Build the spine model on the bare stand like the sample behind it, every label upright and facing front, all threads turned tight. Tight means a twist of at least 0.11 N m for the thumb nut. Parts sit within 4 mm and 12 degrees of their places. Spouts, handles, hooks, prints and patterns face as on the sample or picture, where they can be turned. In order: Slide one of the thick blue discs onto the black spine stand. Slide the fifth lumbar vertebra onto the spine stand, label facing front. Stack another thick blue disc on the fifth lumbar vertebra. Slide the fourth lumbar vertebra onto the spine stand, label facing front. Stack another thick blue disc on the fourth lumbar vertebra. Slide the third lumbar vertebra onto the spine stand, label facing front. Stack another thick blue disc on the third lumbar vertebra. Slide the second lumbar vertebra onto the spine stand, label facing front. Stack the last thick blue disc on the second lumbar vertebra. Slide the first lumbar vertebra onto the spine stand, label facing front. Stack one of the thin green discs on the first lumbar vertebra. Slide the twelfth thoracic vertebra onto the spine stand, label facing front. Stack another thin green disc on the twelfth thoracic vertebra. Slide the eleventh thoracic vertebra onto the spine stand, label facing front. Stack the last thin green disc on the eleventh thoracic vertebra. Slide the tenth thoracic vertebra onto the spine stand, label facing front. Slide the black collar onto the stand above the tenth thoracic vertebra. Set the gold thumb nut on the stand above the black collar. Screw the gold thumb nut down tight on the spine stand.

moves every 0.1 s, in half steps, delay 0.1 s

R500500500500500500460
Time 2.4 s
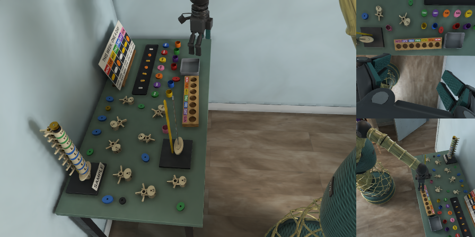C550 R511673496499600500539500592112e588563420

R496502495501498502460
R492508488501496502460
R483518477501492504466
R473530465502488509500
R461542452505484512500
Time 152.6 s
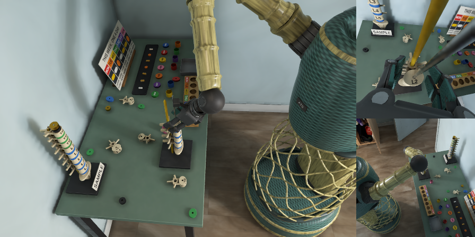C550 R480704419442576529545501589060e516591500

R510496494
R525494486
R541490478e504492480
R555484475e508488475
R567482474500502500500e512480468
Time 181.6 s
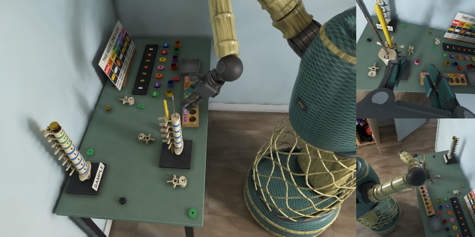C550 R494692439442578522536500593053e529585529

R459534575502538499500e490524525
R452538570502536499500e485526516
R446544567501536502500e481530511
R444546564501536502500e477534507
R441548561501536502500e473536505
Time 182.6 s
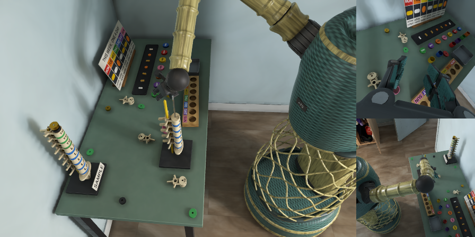C550 R463718474470578555588500548053e516604533

R432560553501534502500e467548492
R432560550501534502500e466552487
R432560547501532502500e466556485
R434560546500534500500e467556483
R439556542500532500500e469556482
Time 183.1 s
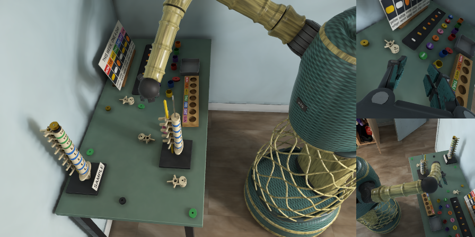C550 R444735488490577563599499517053e507619530

R445550537501528502500e472552482
R457542529501524502500
R470532520500520503500
R479522513500516503500
R485516507501512502500
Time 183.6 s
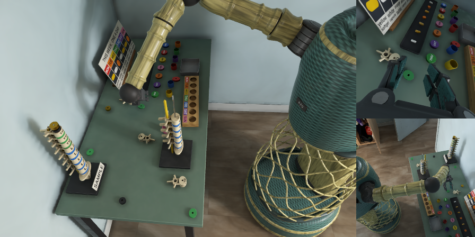C550 R432746496505577564600500493053e501630525

R491510505501510502500
R497504503500506500500
R500500500
hold
hold
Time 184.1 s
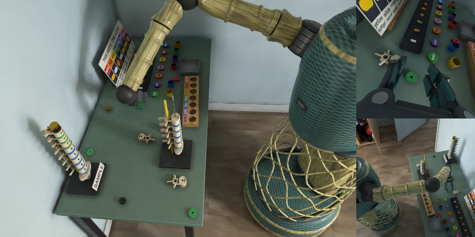C550 R432747496507577564599500489053e500632524

hold
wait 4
R501506502
R500514503500502500500
R500526506e494522502
R500534506e493526501
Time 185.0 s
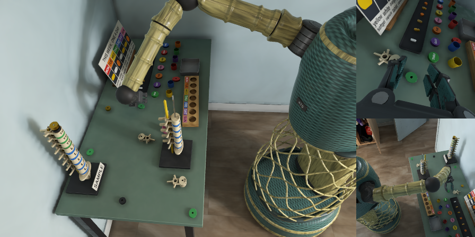C550 R431750497508577564599500489053e499634524

R501534507e494522500
R501528504
R501516502
R500506500
hold
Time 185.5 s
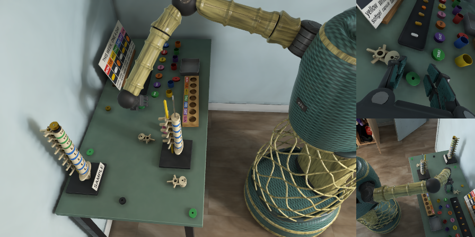C550 R431757498508577564599500488053e498638523

hold
hold
R502500499500500500475
hold
hold
hold
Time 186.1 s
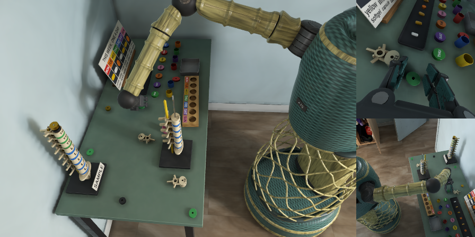C550 R431757498508577564599500489036e498638523

hold
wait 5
R500494500
R500486500
R502470499
R502452499e510474512
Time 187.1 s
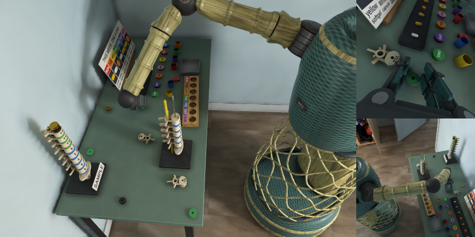C550 R431755498508577564599500489036e499636524

R502436493500492500500e516462515
R505430485500478500500e520450514
R508424472501468502500e523444512
R511422464503466500500e526440509
R514426461502466499500e526442506
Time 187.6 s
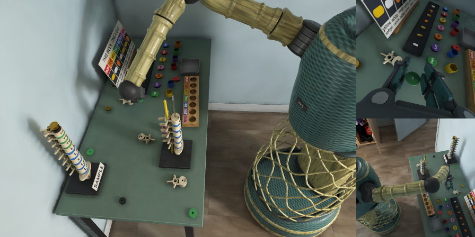C550 R433737494495576564600501507036e505622528

R515426459500464500500e529444509
R516426457500464500500e529448512
R518424456502464499500e530450511
R519426452502464499500e530452511
R521428451500466500500e532454512
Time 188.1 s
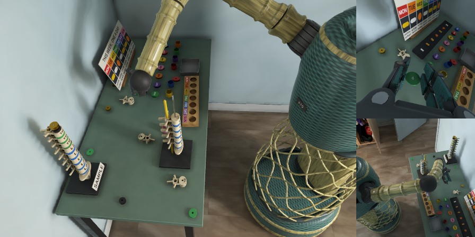C550 R437716482474576559591500541036e513608531

R522424449500466500500e534452513
R527424448500464500500e534456513
R527426445499464498500e533460514
R529428444499466498500e533462514
R530428443500466500500e533466511
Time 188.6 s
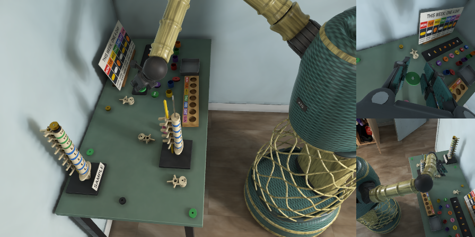C550 R444696468455576547572500569036e522596534

R532428442500464500500e533468511
R535430439500464500500e532470512
R537432439500464500500e530472511
R541434437499464498500e529474509
R542436435499464498500e526476509
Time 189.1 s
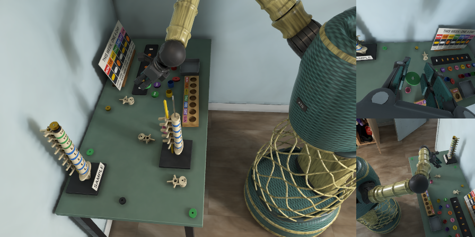C550 R455675449441576527541500591036e531587537

R545440433500464500500e524480506
R548444430500466500500e521482503
R551450430500466497500e517484501
R552456429500464497500e514484498
R551466433499468498500e510488497
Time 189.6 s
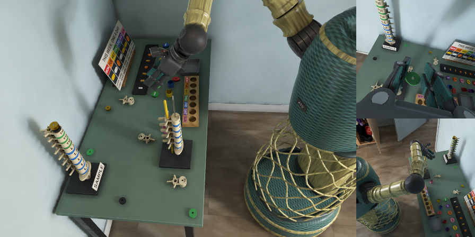C550 R469659430436577506509499600036e537582538

R546476443500472500500e506492495
R539484453500478500500e503494495
R530490464499484498500
R520496475499488498500
R511498485
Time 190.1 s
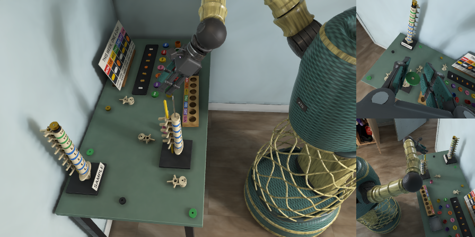C550 R478655419436577494490499600036e538580536

R506498495500498500500
hold
hold
hold
R499500498
hold
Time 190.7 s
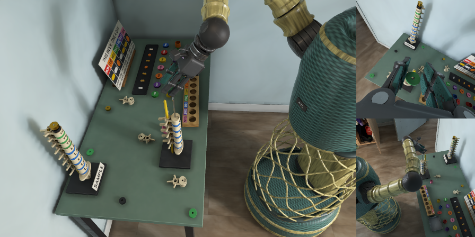C550 R479655418436577493488500599036e538579535

hold
hold
R501506502498498501500
R503514500
R501520502
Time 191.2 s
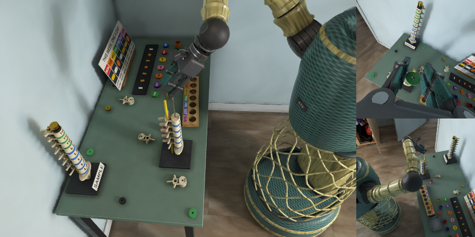C550 R479657418436576492488500599036e538580536

R502522499
R502520499
R500516500
R500510500e493508501
R500506500
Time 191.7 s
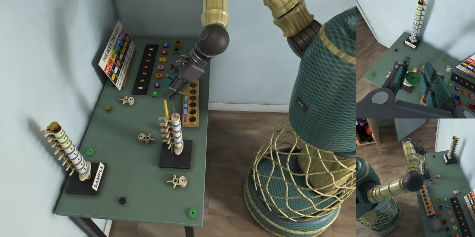C550 R479661418436576492488500599036e536581535

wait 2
R502498499
hold
R502500499
R502508499
R500518500
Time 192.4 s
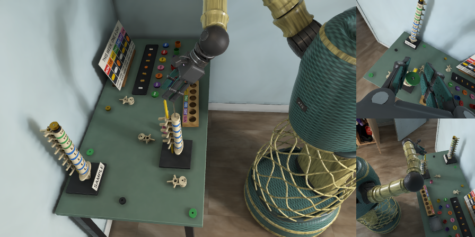C550 R480662418436576492488500599036e536582535

R500534500
R500550500e478516490
R502566499e471522488
R502574499e470522483
R502568499e470522483
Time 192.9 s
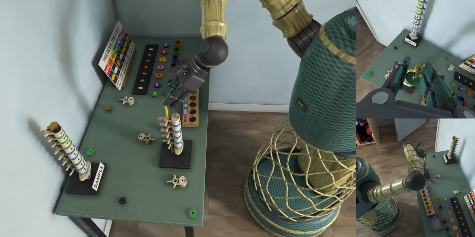C550 R479675418436576492488500599036e530586532

R502558499
R500546500
R500534500
R500520500
R502508499
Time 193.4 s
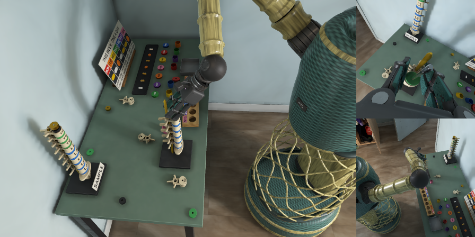C550 R479689418436576492488500599036e525590529

R502502499
hold
hold
R500500500500500500518
hold
hold
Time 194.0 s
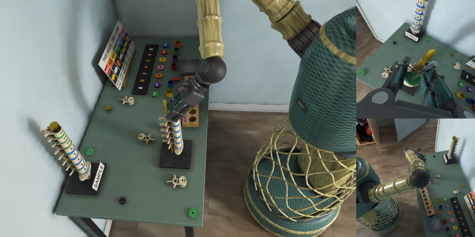C550 R479689418436576492488500599041e525590528

hold
hold
hold
R506498500
R514496501
R528492502
